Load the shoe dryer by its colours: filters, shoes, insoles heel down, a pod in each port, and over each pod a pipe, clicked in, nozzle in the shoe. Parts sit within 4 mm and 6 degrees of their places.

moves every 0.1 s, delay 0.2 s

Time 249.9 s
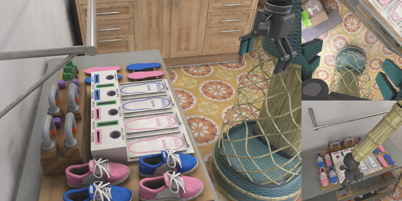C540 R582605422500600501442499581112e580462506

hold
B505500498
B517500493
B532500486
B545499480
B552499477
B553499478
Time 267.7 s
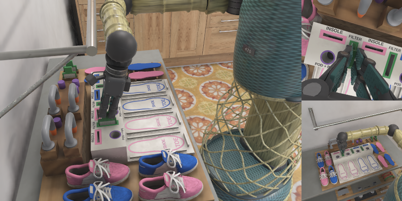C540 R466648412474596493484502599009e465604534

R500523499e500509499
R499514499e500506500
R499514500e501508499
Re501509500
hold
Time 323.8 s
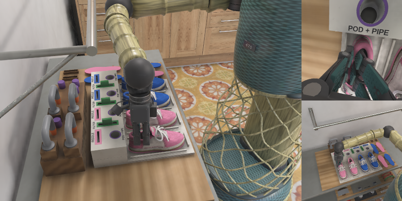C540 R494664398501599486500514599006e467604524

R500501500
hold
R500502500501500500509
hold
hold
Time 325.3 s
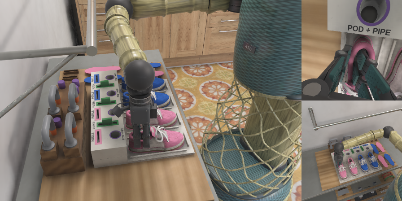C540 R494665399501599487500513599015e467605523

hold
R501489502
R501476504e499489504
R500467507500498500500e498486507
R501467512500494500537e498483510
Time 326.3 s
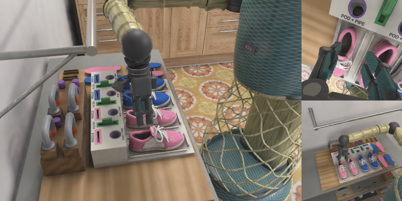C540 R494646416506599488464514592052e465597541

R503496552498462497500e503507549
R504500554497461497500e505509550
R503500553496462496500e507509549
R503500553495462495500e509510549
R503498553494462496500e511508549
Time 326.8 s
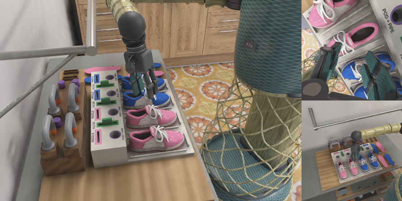C540 R495645445518598492413520545052e466601568

R504499553493462496500e514508548
R503498552493462495500e516507548
R503499552492463494500e518505548
R504503552491463494500e520506547
R503503551489463494500e522508545
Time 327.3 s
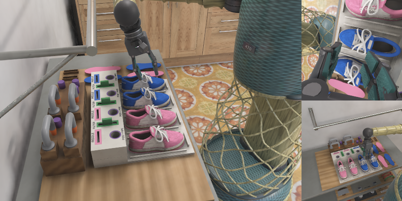C540 R497644474530595497408529475052e474605595

R503503549488463494500e524506544
R504508546488464494500e523507539
R504512542487465493500e522505535
R503519535487466492500e519508527
R503523531486466492500e517508522
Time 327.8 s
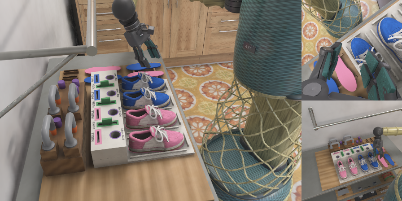C540 R498648499542591501449524418052e486608618

R504529525486467492500e514510516
R503531521486468491500e510513510
R501527516488473492500
R501522512491480494500
R501511506495489496500
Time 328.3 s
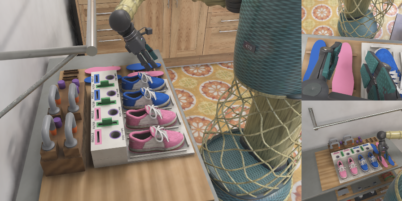C540 R499663513555583507507504400052e493613626

R500502501499496499500
R500499499
hold
R501501500
R500507500
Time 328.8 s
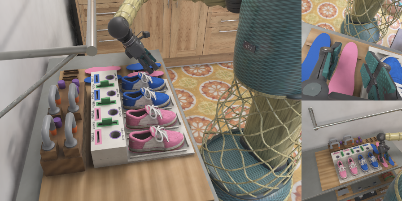C540 R500665515556582510517500402052e493614626

R500514500
R501517501
R501516501
R501509500
hold
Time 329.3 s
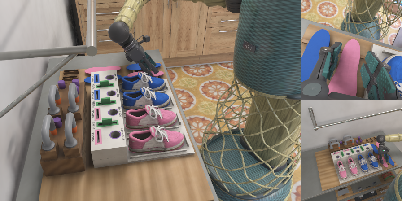C540 R500672515557582510517500401052e493616626

R500500500
R500500500500500500489
hold
hold
hold
hold
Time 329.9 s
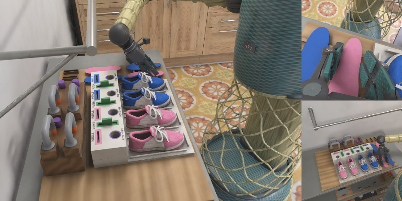C540 R500673515556582510517500401045e493616626

R501499500500500500496
hold
hold
R500500499
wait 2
R500488500e501499502
R500474499499501501500e501495503
R498463491496502506500e500490503
R495457481493502510500e497488499
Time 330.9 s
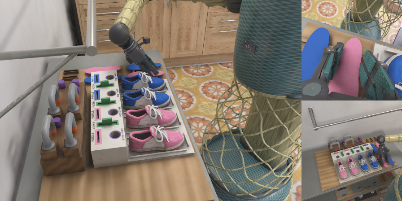C540 R499669515556582510517500401044e494615627

R490457471492502512500e490488490
R486462464494501513500e483492480
R484471457496501514500e477496468
R483479452497501514500e473496460
R484486449498501514500e472498455
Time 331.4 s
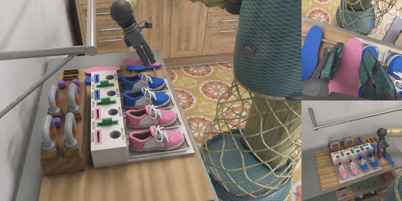C540 R493647499536593498515492401044e487610618

R483487449498501514500e473498453
R483488448498501514500e475495449
R484491448499501514500e478496449
R484490447499501514500e480493448
R484493447498501514500e483493448
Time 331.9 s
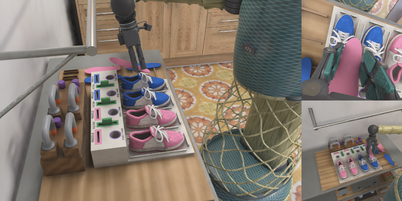C540 R486640474514599494515492402044e473608592

R483493447498501514500e485493449
R482491447498501514500e488490447
R483493447499501514500e490491448
R483493447499501515500e492489449
R483496448499501515500e495491450
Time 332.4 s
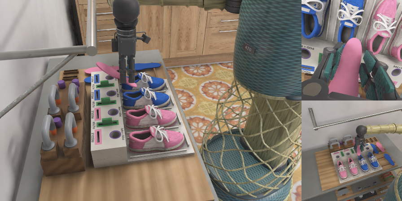C540 R477635445490599492515493401044e466603564

R481494447498501515500e497489450
R482496446498500515500e499488452
R482503448499500515500e501493452
R479508450500499516500e503494454
R479517453500499516500e505499457
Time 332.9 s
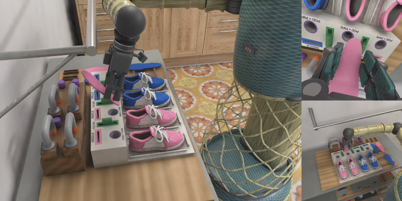C540 R468633417465593490516495401044e465598536

R482521462500499514500e504503466
R486519473501499511500e504504475
R492511487500499507500
R497507497
hold
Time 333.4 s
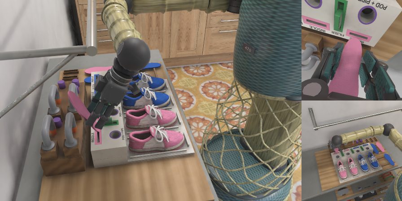C540 R459640397444583490517500402044e467598520

hold
hold
hold
R503504499
R505507499
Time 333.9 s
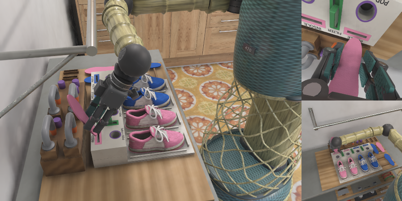C540 R459641396443582490518500402044e467598520

R504508499
R501506499
R500504500500500502500
R500503500499500506500
R503506501498501512500
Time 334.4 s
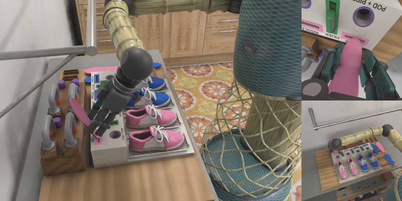C540 R460644396443582490518500402045e467599519

R508507501498501515500e500502495
R510507501498500518500e501496494
R509507502498500516500e502484491
R506504501498500510500e502484494
hold
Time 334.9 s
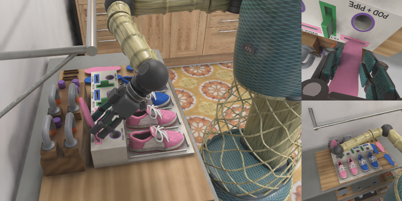C540 R463647397424564487517500402045e468596517

hold
R500497500
hold
hold
R500504500e501497497
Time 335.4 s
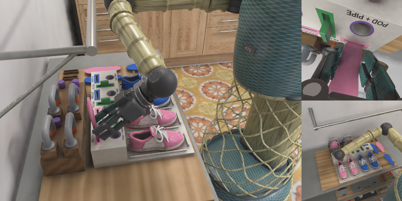C540 R464647397421560486517500402044e468594516

R501507500500500501500e501492497
R502508500500500502500e502490494
R502508500500500502510e502492494
R501505500500500501509
R500501501
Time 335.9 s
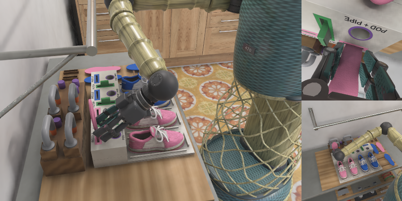C540 R465650397420558486517500402045e469591514

hold
R500500500
R500500499500500500496
hold
hold
